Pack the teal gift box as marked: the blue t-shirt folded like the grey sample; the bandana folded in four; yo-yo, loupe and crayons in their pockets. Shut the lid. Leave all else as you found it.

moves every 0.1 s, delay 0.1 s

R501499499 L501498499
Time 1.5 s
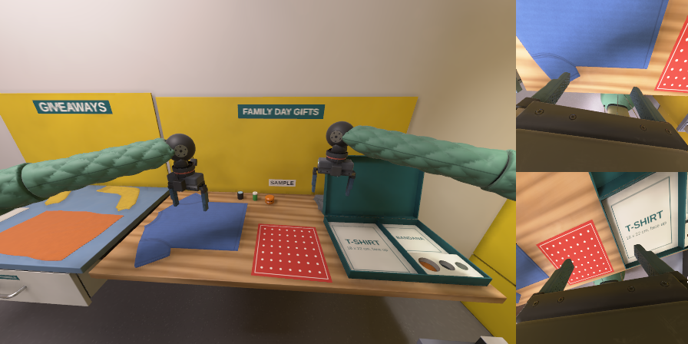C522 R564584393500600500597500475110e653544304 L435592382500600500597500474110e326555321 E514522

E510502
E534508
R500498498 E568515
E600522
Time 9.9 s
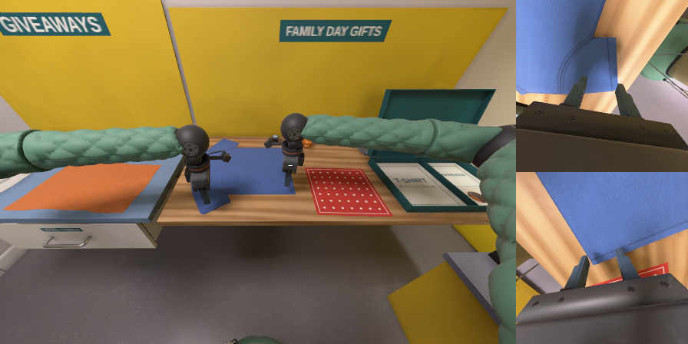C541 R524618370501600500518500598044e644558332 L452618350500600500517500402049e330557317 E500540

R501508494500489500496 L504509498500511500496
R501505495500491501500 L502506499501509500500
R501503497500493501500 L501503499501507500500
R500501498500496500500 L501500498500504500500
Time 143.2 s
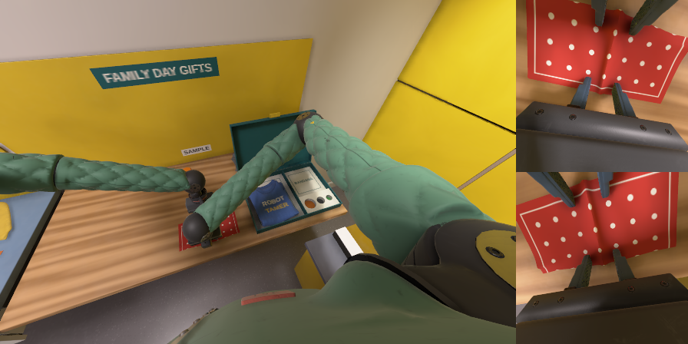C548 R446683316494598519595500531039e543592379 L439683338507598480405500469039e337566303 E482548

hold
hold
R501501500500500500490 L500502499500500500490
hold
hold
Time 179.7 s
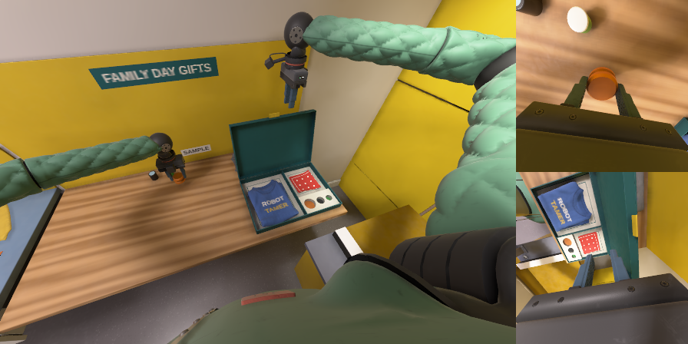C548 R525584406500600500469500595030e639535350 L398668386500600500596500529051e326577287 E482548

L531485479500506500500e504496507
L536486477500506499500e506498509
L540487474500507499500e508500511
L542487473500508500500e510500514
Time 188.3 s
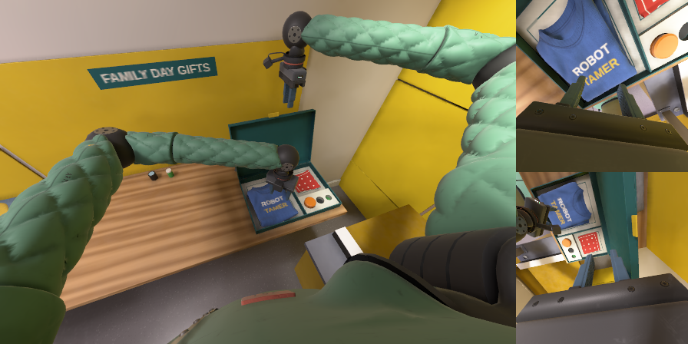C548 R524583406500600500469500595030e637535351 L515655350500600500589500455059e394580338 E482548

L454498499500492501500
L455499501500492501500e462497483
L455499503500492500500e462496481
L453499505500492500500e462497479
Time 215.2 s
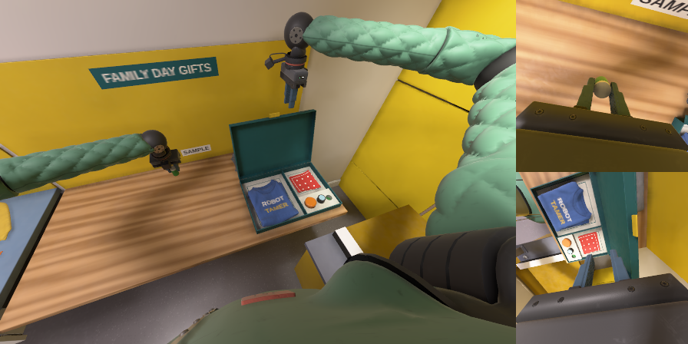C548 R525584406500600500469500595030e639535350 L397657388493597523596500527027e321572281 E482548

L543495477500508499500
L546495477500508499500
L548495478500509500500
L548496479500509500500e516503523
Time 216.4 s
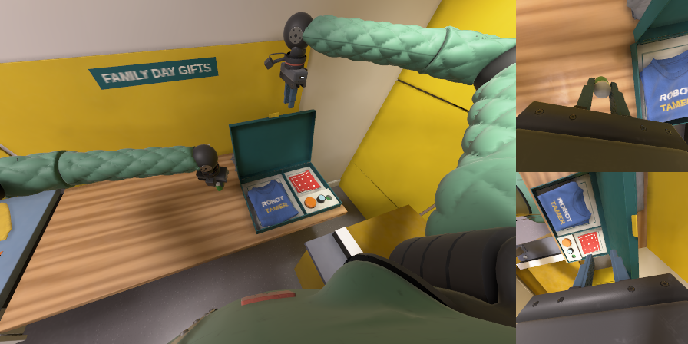C548 R525584406500600500469500595030e639535351 L455654363502597524599500488027e339575304 E482548

L547499485500509499500e532508527
L547498485500509500500
L547498486500510500500
L545498488500510499500
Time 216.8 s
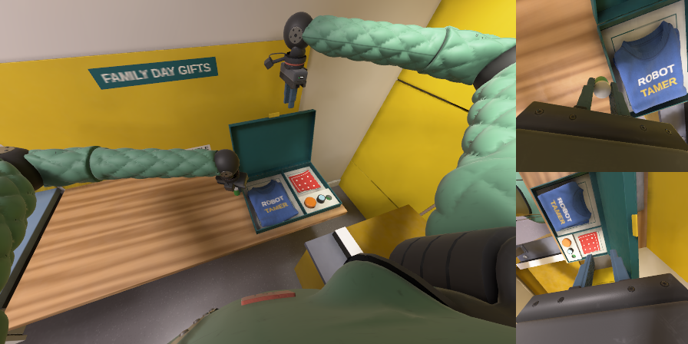C548 R525584406500600500469500595030e638535350 L475653357506597523597500475027e352578315 E482548

L547499489500510499500e538505525
L544499491501509500500
L545498493500509500500
L543499495500509500500
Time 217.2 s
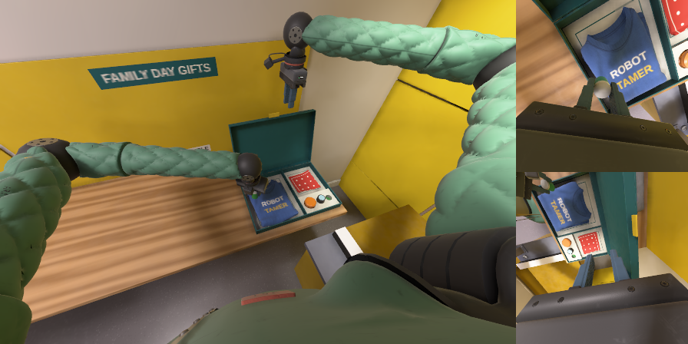C548 R525584406500600500469500595030e638535351 L495654353509597522592500461027e367580326 E482548

L542499498500510499500
L543499500500510499500e539501518
L544498502500510500500e541500518
L544498503501510500500e541503515
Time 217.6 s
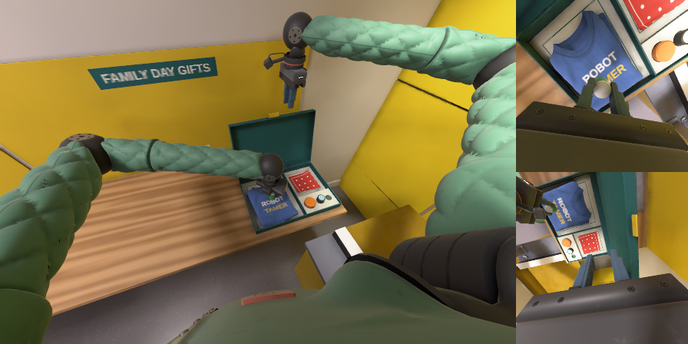C548 R525584406500600500469500595030e638535351 L514654352512597520586500448027e383581334 E482548

L546500504501510499500e543506513
L549500505500511499500e545503513
L550500505500511500500
L549500506501511500500
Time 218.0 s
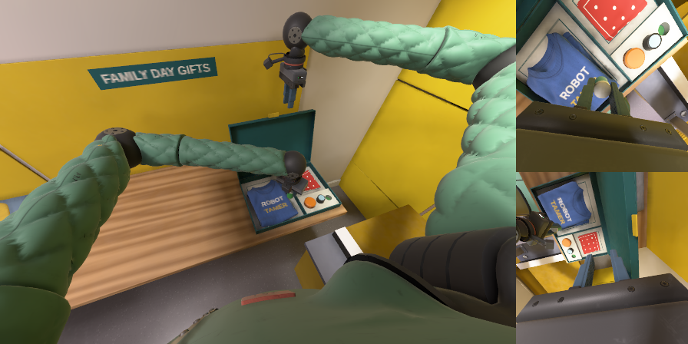C548 R524584406500600500469500595030e637535351 L534654354515597518577500436027e401581340 E482548

L548501506501511499500
L547501507500510499500
L543502507500510499500e543503504
L541503506501510500500
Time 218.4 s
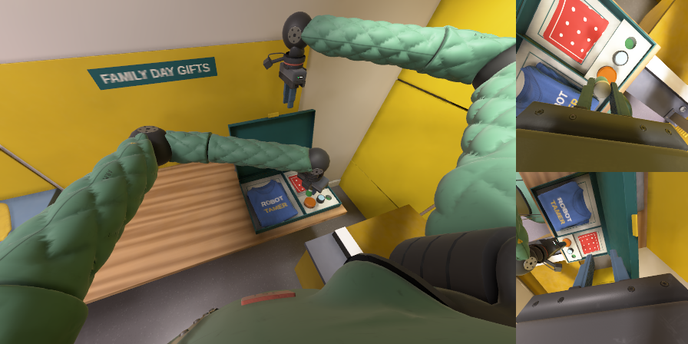C548 R524584406500600500469500595030e637535351 L554655357518597515566500425027e420583343 E482548

L537502506501509500500
L533502505500508499500
L526503504500508499500
L520504503501507500500
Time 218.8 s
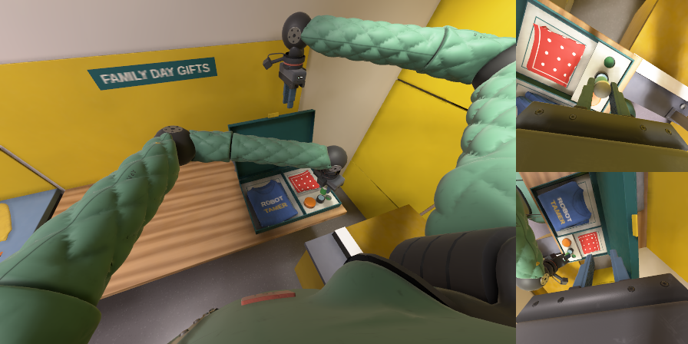C548 R524584406500600500469500595030e636535351 L570657360520597513555500416027e435584344 E482548

L515504503501506500500
L510507502
L506510501
L504514500e510509497
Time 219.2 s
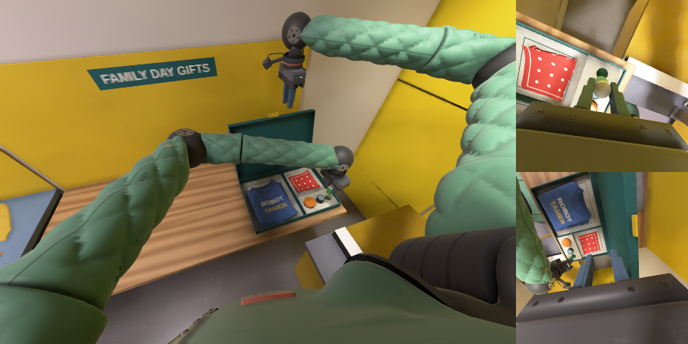C548 R524584406500600500469500595030e636535351 L578660362521597511547500412027e442586343 E482548

L503516500
L502514500
L501509499
L500503499
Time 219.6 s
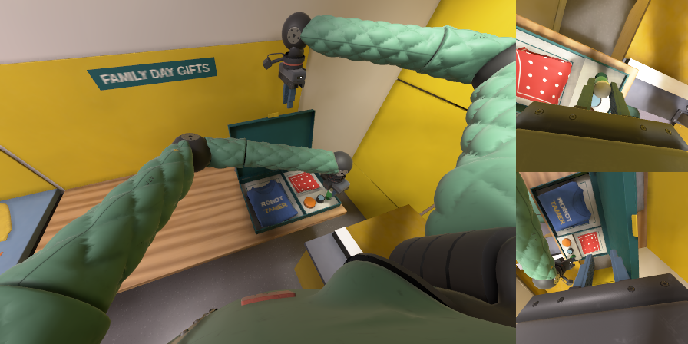C548 R524584406500600500469500595030e636535351 L579667362521597511547500412027e444589342 E482548

hold
hold
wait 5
L500499498
L500501498
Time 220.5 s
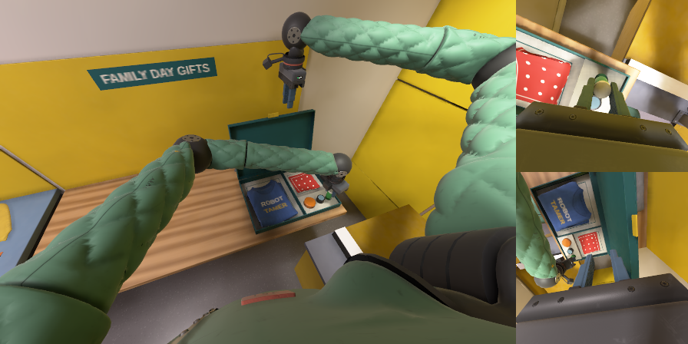C548 R524584406500600500469500595030e636535351 L580669363521597511548500412027e445590342 E482548

L500503498
L499505499
L499505499
L499505499
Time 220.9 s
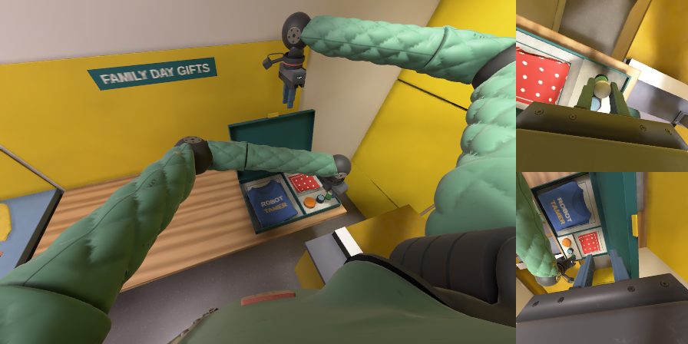C548 R524584406500600500469500595030e636535351 L580671363521597511548500412027e445591341 E482548

L500505498
L500505498
L499506499
L499505499
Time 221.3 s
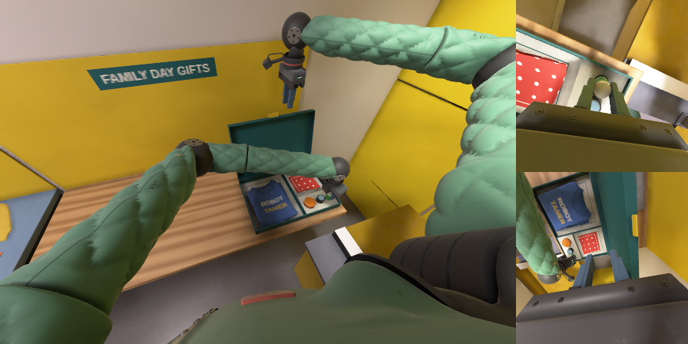C548 R524584406500600500469500595030e636535351 L580674362521597511547500412027e445593341 E482548

L499504499
L499503498
L499502498
hold
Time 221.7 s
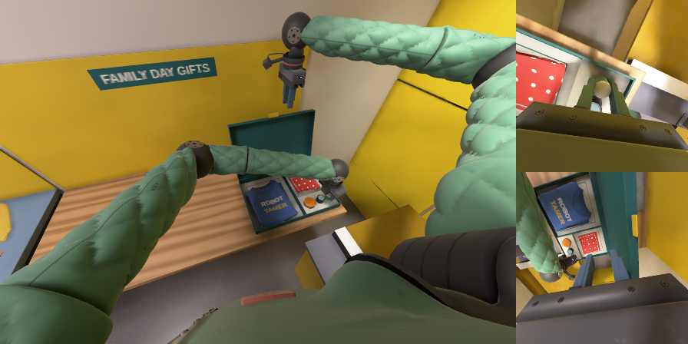C548 R524584406500600500469500595030e636535351 L580676362521597512547500412027e446594340 E482548

hold
L499499499
hold
hold
L499499499500500500510
L499499499500500500509
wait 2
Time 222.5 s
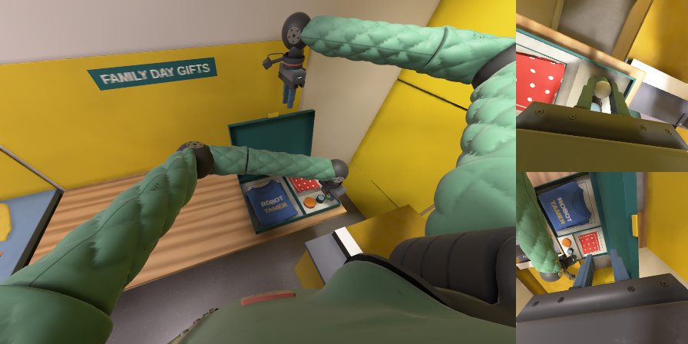C548 R524584406500600500469500595030e636535351 L580676362521597511547500412028e446594340 E482548

hold
hold
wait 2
R503498499 L499493498
R509499500 L498486498e502494502
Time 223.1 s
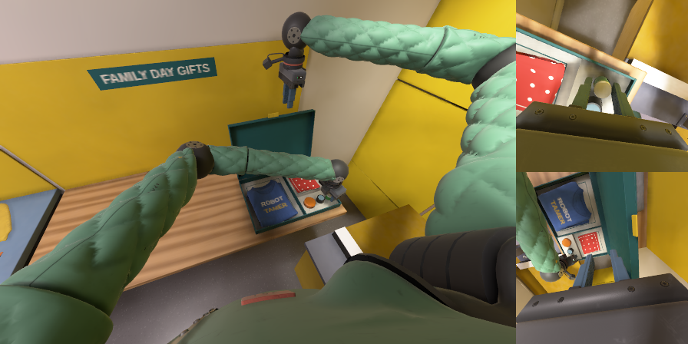C548 R524584406500600500469500595030e636535351 L580676362521597511547500412036e446594340 E482548

R517499502 L498479498e501490503
R524499503 L498476498e500490503
R531499504e517505485 L497473498e498489503
R537500505e520507482 L495471499
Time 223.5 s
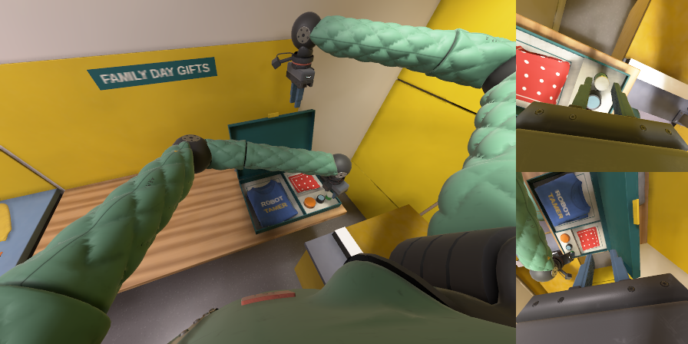C548 R532584407500600500469500595030e641536347 L579668362521597511547500412036e444589342 E482548

R542499507e521508480 L493467499
R546499508 L492466499
R549499509 L490465500500502498500
R551500508 L489464501499504497497
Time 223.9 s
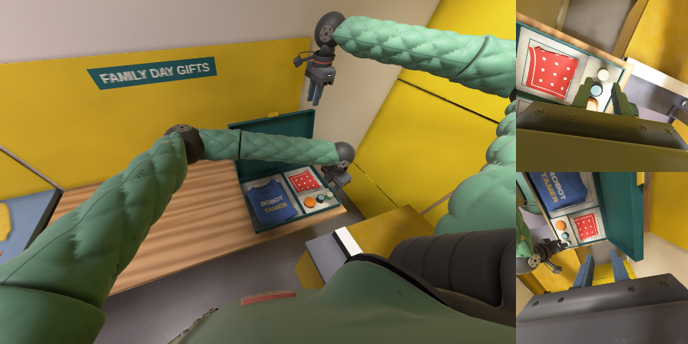C548 R551584411500600500469500595030e651538337 L576654362522597511547500412036e440582344 E482548

R552500509 L485462502499505495500
R551500509e517507479 L483462503498505494500e476491501
R549500508e515505480 L480462504498506494500
R548499508 L479461505498507493497
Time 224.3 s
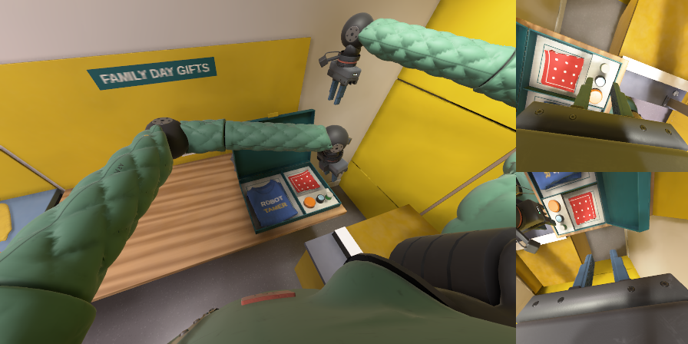C548 R573586416500600499469500595030e660543326 L570639364530595508541495409033e430578345 E482548

R545500507 L477462507498506493500
R540500506 L477463508499505494500
R534500505 L475462511499503495500
R528499504 L473461513498501495500e475492497
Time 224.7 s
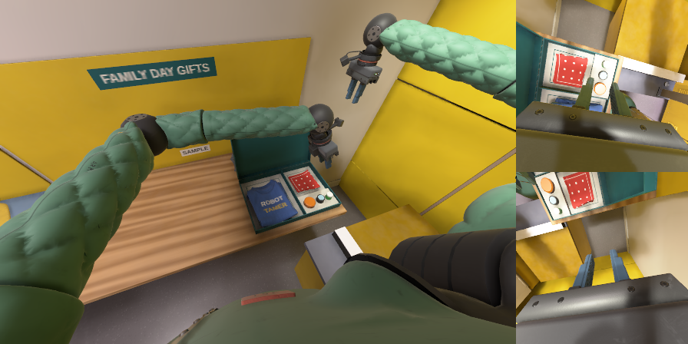C548 R592586419500600499469501595030e666546318 L560623368539592503532490406030e416574344 E482548

R518498503 L470462517498500496500
R512498501 L466461521498500496500
R506498499 L465462525498500496500
R501498499 L466466527498499496500
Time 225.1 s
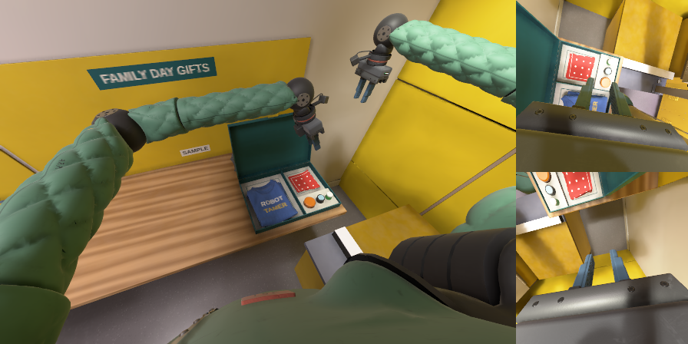C548 R600586421500600500469500595030e668547315 L547607376545590500531485406030e403570342 E482548

L467471529499499496500e482497495
L469478528499500496500e487500496
L470483531498500496500e489503496
L470486534497499497500
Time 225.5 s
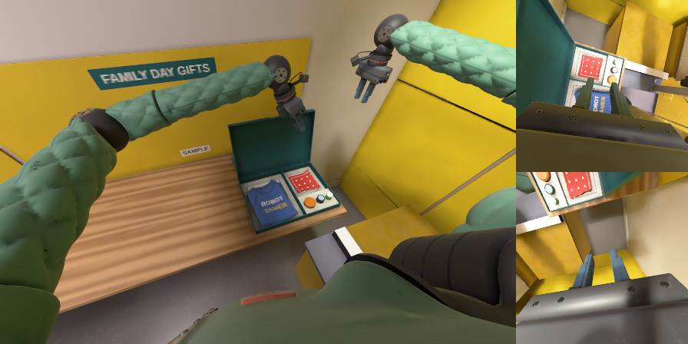C548 R600587421500600500469500595030e668547314 L534596389550587499531481407030e393568340 E482548

L470489537497499497500
L472491537498500497500
L476493535498500498500
L479495533498499498500e509500503
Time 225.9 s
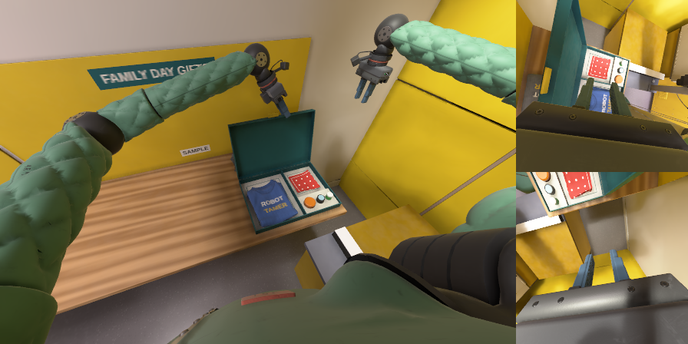C548 R601587421500600500469500595030e668547314 L522592405554584495530476408030e389569338 E482548

L483500530
L485504529
L488508525
L488510524
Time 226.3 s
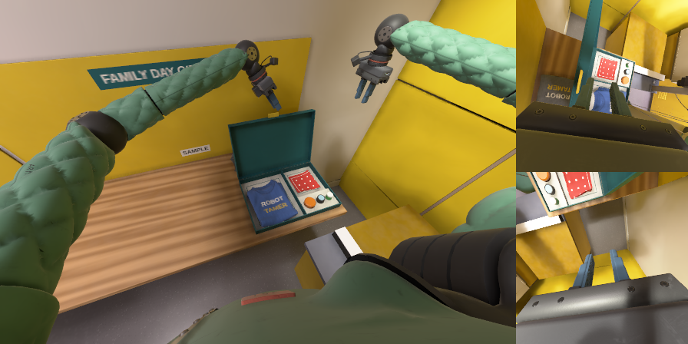C548 R601587421500600500469500595030e669547314 L515593419555583494530473408030e391569339 E482548

L491509518
L493507512
L497503504
hold
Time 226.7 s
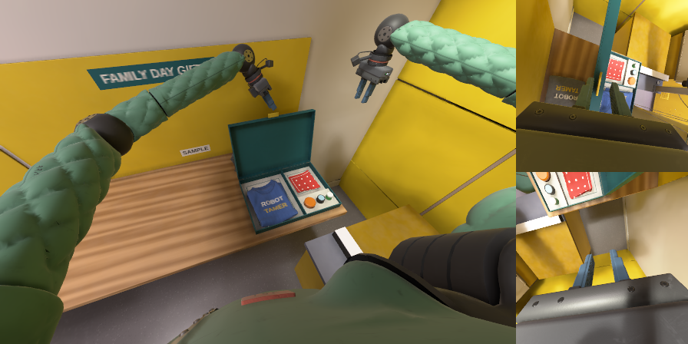C549 R601587420500600500469500595030e668547314 L512598426555583494530474408030e393571339 E482548

hold
hold
L500501498500500500494
L500505498
